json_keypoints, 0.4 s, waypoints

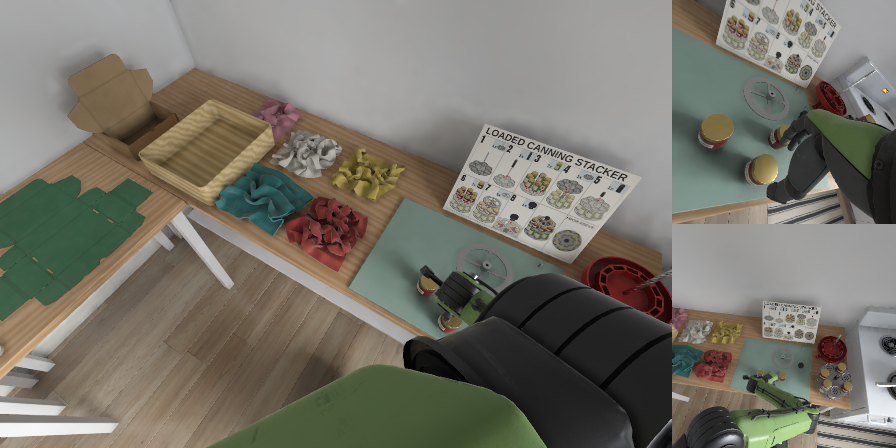R 196 -406 123, -12 10 -99, 5 -99 -11, 60, tips 15 9 124, 24 85 126, 6 85 126, -10 40 66. Base. Head -25 57. Camera 113 -30 884, 49 -23 -84, -42 -91 0
{"arm": {"points": [210.6, -418.7, 241.8, 193.8, -366.5, 127.7, 197.8, -446.1, 118.9], "thumb": [14.6, 9.4, 124.4], "index": [23.8, 84.6, 125.6], "middle": [5.9, 84.5, 125.5], "ring": [-10.0, 40.0, 65.7]}, "base": [0.0, 0.0, 0.000], "head": [-0.437, 0.996]}

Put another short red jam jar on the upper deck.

{"arm": {"points": [203.1, -424.3, 181.8, 206.6, -370.0, 67.7, 181.1, -444.9, 59.0], "thumb": [14.8, 9.3, 124.4], "index": [23.8, 84.8, 125.6], "middle": [5.8, 83.9, 125.6], "ring": [-10.0, 40.0, 65.8]}, "base": [0.0, 0.0, -0.001]}
